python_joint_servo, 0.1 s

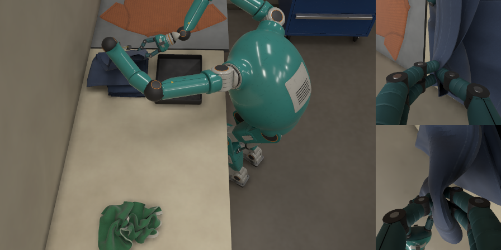R joints 149 24 -119 98 6 -37 -7, 576 234 132, 63 71 -32, -64 23 -74, 1, tips 0 -10 147, 12 7 148, -12 9 148. L joints 106 89 -61 78 -60 71 143, 640 338 174, 37 -49 -79, -49 62 -61, 0, tips 0 6 147, 12 -6 147, -12 -9 148. Torso joints 340. Base. Camera -518 1363 1651, 34 -47 -81, -82 -58 0
right.servo_j([2.605, 0.423, -2.077, 1.713, 0.096, -0.653, -0.129])
right.gripper.move(0.001)
right.move_thumb(0.000, -0.010, 0.147)
right.move_index(0.012, 0.007, 0.148)
right.move_middle(-0.012, 0.009, 0.148)
left.servo_j([1.853, 1.550, -1.059, 1.358, -1.052, 1.244, 2.492])
left.gripper.move(0.000)
left.move_thumb(0.000, 0.006, 0.147)
left.move_index(0.012, -0.006, 0.147)
left.move_middle(-0.012, -0.009, 0.148)
torso.move(0.340)
base.move(0.000, 0.000, 0.000)

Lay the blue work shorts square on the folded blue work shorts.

right.servo_j([2.641, 0.389, -2.108, 1.701, 0.139, -0.624, -0.163])
right.gripper.move(0.000)
right.move_thumb(0.000, -0.001, 0.143)
right.move_index(0.012, -0.001, 0.145)
right.move_middle(-0.012, 0.002, 0.145)
left.servo_j([1.784, 1.604, -1.046, 1.401, -0.998, 1.178, 2.442])
left.move_thumb(0.000, -0.008, 0.140)
left.move_index(0.012, 0.002, 0.143)
left.move_middle(-0.012, 0.002, 0.143)
